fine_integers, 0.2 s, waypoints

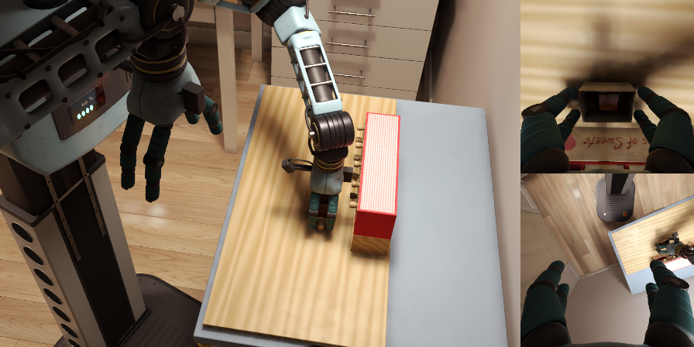R 336 -93 1312, 0 0 -100, 0 100 0, 112, tips 19 -66 131, 19 66 131, -19 66 131, -19 -66 131. L 384 280 843, 0 0 -100, -39 92 0, 80, tips 19 49 131, 19 -48 131, -19 -48 131, -19 48 131. Base. Camera 718 -492 1873, -36 56 -74, 85 53 -1
33559,-9300,131238,3,-31389,2,11170,1858,-6584,13116,1857,6569,13122,-1857,6569,13122,-1857,-6569,13122,38375,28016,84290,6209,-30776,70,8036,1896,4856,13113,1857,-4800,13101,-1857,-4762,13117,-1857,4756,13123,0,0,0

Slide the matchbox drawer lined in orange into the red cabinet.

33550,-9297,131239,4,-31387,-19,11170,1858,-6583,13117,1857,6567,13123,-1857,6567,13123,-1857,-6567,13123,38386,28008,84306,6213,-30788,77,6662,1896,3756,13113,1857,-4300,13100,-1857,-4262,13117,-1857,4256,13123,11,-10,-1
